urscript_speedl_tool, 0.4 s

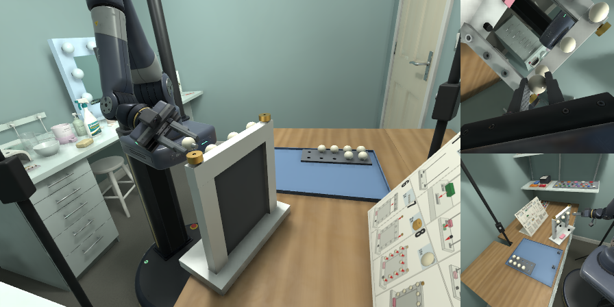R -114 189 472, 79 34 -50, 60 -51 61, 28. Base. Camera 454, -5 43 90, 99 12 0

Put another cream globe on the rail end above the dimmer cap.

speedl(in_tool([-0.077, -0.125, 0.060, -0.17, -0.14, -0.09]), a=5)
rq_move(254)
set_base([0.000, 0.000, 0.000])
